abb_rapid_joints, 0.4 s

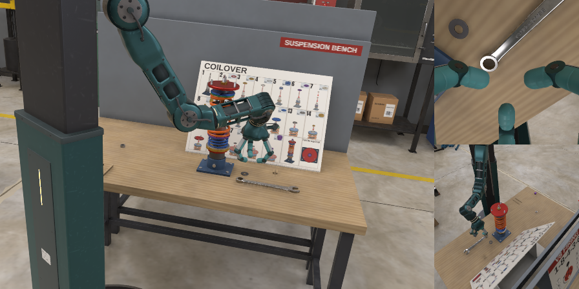R joints 26 25 78 38 -88 112, 525 -145 95, -1 0 -100, -71 -71 0, 40, tips 0 -28 137, 24 14 137, -25 14 137. Torso joints 683. Base. Camera -602 -915 692, 71 59 -37, 66 -74 9
MoveAbsJ [26.4,25.1,77.6,37.5,-88.4,112.4], vmax, fine, tool0;
g_MoveTo 40.0;
Set_thumb [0.0,-28.2,136.7];
Set_index [24.5,14.1,136.8];
Set_middle [-24.6,14.2,136.7];
Set_torso [683.4];
Set_base [0.0,0.0,0.0];

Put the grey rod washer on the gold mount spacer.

MoveAbsJ [26.6,25.1,77.6,37.6,-88.5,112.2], vmax, fine, tool0;
Set_thumb [0.0,-28.3,136.8];
Set_index [24.4,14.5,136.7];
Set_middle [-23.7,13.9,136.8];
Set_base [10.3,0.1,1.7];
